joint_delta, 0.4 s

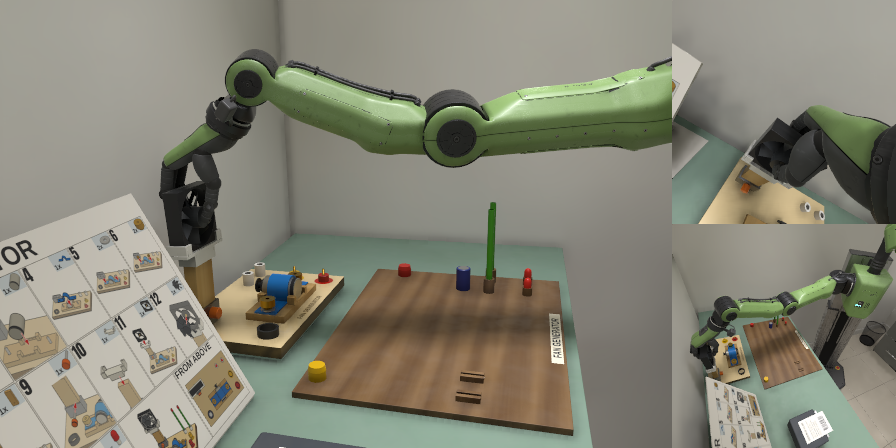R joints 74 44 33 -77 18, 589 -664 202, 0 0 -100, 53 -85 0, 27, tips 15 28 123, 21 70 125, 4 71 125, -12 67 122. Torso joints 664. Base. Camera 996 167 428, -61 -75 -27, -77 64 -3

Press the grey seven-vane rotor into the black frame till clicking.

R499500502500500543t500475501i500518501m500517501r500518500 B500500500
